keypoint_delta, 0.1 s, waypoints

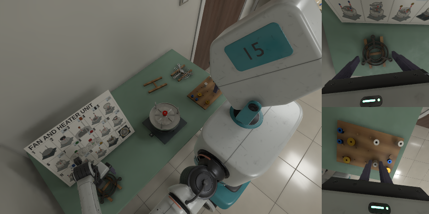R 356 955 714, 0 100 0, 63 0 78, 27. L -272 937 142, 0 100 0, 58 0 82, 125. Camera 1809, 0 85 52, 100 0 0

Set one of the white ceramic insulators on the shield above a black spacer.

R500500500516500521482500479 L500500500
